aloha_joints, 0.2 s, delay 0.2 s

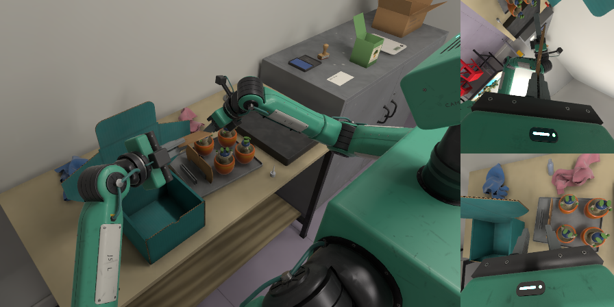R joints 50 22 -45 105 -143 91 44, 666 -69 238, 53 23 -82, 20 -97 -15, 35. L joints 32 43 -16 120 -75 60 93, 526 138 389, 21 -95 -21, 61 -4 79, 2. Torso joints 696. Base. Camera 31 467 906, 52 -52 -68, -68 -74 4
[0.563, 0.754, -0.286, 2.103, -1.316, 1.056, 1.630, 0.02, 0.879, 0.377, -0.779, 1.832, -2.496, 1.591, 0.762, 0.32, 0.696, 0.000, 0.000, 0.000]

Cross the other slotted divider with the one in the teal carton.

[0.473, 0.740, -0.156, 2.134, -1.186, 0.937, 1.765, 0.03, 0.984, 0.347, -0.950, 1.656, -2.475, 1.684, 0.989, 0.20, 0.697, 0.000, 0.000, 0.001]
